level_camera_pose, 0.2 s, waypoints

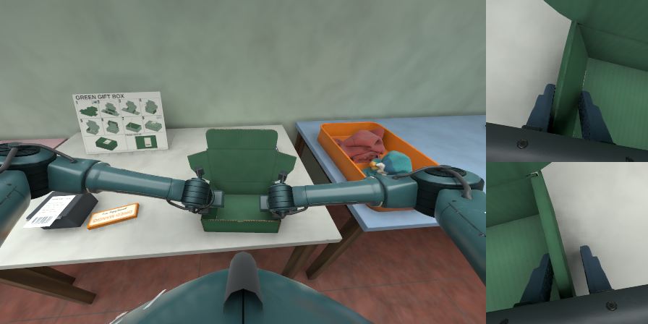R 120 517 341, 12 88 46, 99 -10 -7, 34. L -114 499 347, 0 87 48, 100 0 -1, 30. Base. Head 0 41. Camera 542, 0 66 75, 100 0 0
R530629335512588546599490493034 L471625337500587548600500499030 B500500500 E500500

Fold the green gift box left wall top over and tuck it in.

R530631335513587547599490492034 L469628337502588547600499499015
